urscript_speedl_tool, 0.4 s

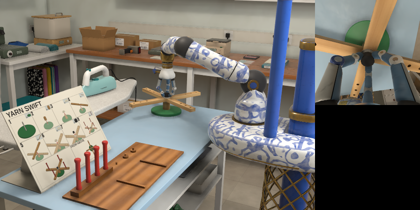R 60 580 2046, 0 100 1, 94 -1 34, 24, tips 0 -20 146, 19 9 146, -15 12 145. Base. Camera 1465, 0 30 95, 100 -2 0

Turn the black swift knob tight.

speedl(in_tool([-0.002, 0.000, 0.000, -0.01, 0.01, 0.55]), a=5)
rq_move(239)
set_thumb([0.000, 0.000, 0.000])
set_index([-0.001, 0.001, -0.002])
set_middle([-0.002, -0.003, -0.002])
set_base([0.000, 0.000, 0.000])
